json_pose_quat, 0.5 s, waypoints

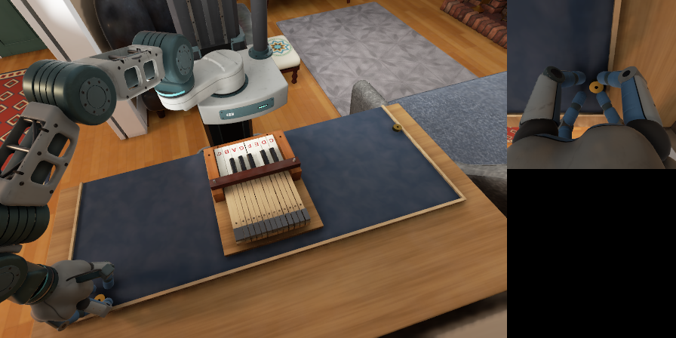R 577 -433 31, 0 0 -100, 69 -72 0, 35, tips 0 -27 157, 27 0 157, 0 27 157, -27 0 157. Base. Camera 751 -75 621, -55 11 -83, 29 96 -6
{"arm": {"position": [0.577, -0.433, 0.031], "rotation": [0.001, -0.928, -0.373, 0.001], "gripper": 0.035, "thumb": [0.000, -0.027, 0.157], "index": [0.027, 0.000, 0.157], "middle": [0.000, 0.027, 0.157], "ring": [-0.027, 0.000, 0.157]}, "base": [0.000, 0.000, 0.000]}

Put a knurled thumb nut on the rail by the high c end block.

{"arm": {"position": [0.566, -0.433, 0.031], "rotation": [-0.001, -0.927, -0.376, -0.001], "gripper": 0.034, "thumb": [0.000, -0.027, 0.158], "index": [0.026, 0.000, 0.157]}, "base": [0.000, 0.000, -0.001]}
